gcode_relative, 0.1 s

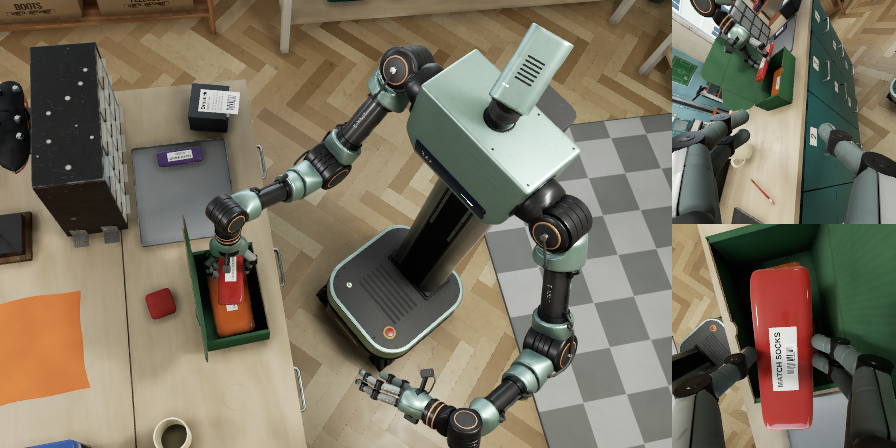R 598 -208 134, 13 17 -98, 80 -59 0, 58, tips 0 -38 145, 12 37 146, -12 37 146. L 511 226 230, 20 -85 -48, -64 26 -72, 75, tips 0 47 145, 12 -45 147, -12 -45 147. Base. Camera 858 254 1652, -33 -24 -91, -76 64 11

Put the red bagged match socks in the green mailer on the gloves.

T1 G91 G1 X8.0 Y9.6 Z-0.5 A0.0 B0.0 C3.0 S43.2
T2 G91 G1 X0.0 Y0.0 Z0.0 A0.0 B0.0 C0.0 S75.3
